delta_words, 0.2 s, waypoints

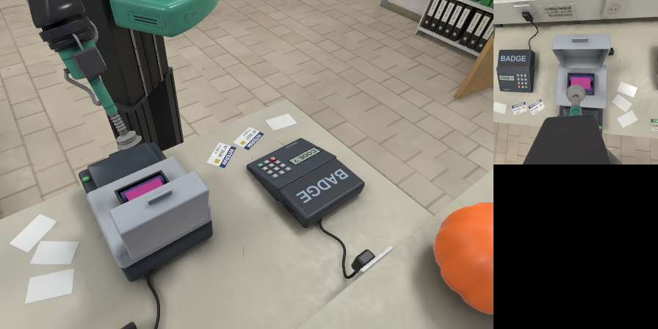R -193 397 407, 30 92 -23, -74 8 -66, 40. Camera 659, 2 74 67, 100 -3 0

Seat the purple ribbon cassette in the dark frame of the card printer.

R up 1 away 2
